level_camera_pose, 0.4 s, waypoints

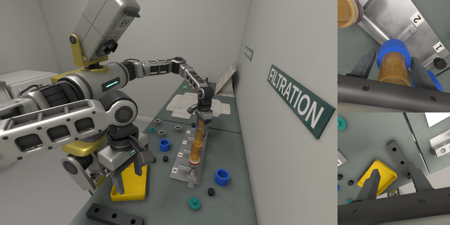R -98 350 287, 0 100 0, -55 0 -84, 55. L 182 477 719, 0 100 0, -26 0 96, 66. Base. Camera 594, 1 46 89, 100 -1 0
R475588322500600500445500416055 L545619430500600500474500596066 B500500500

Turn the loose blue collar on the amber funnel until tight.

L545619430500600500407500536066
